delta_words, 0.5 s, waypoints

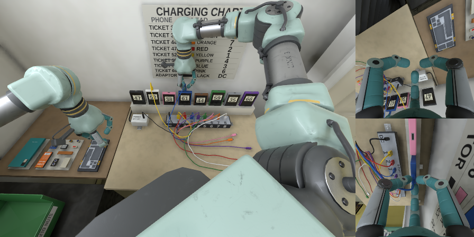R 38 419 556, 7 100 0, 53 -4 85, 11, tips 0 -15 146, 11 6 145, -11 7 145. L -268 429 265, 5 100 2, -100 5 -8, 24, tips 0 20 132, 17 -10 133, -18 -10 133. Base. Head -33 50. Camera 599, 0 77 64, 100 0 0

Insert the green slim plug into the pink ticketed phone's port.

R left 6 up 51 near 21 tipnear 1 ccw 16 tipleft 1 open 15t500494501i507505502m493503501 L left 19 up 2 near 25 tipaway 2 ccw 15 tipright 7 close 1t500500500i501500500m500501500 E500500
